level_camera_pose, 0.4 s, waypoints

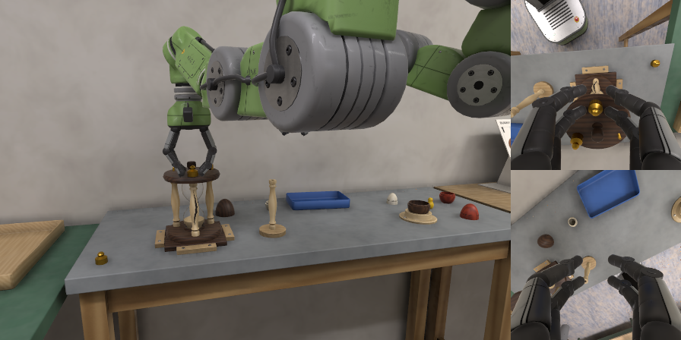R 109 72 919, 0 100 0, 96 0 -29, 37, tips 18 -27 147, 18 26 147, -18 26 147, -18 -26 147. L -143 143 736, 0 100 0, -99 0 -13, 27, tips 18 22 146, 18 -21 146, -18 -22 147, -18 22 146. Base. Camera 334, 0 20 98, 100 1 0
R527518480500600500596500471037t500500500i500500500m500500500r500500500 L464536434500600500401500487027t500500500i500500500m500500500r500500500 B500500500

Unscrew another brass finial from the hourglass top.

L461536435500600500428500569020t500495500i500505500m500506499r500495500
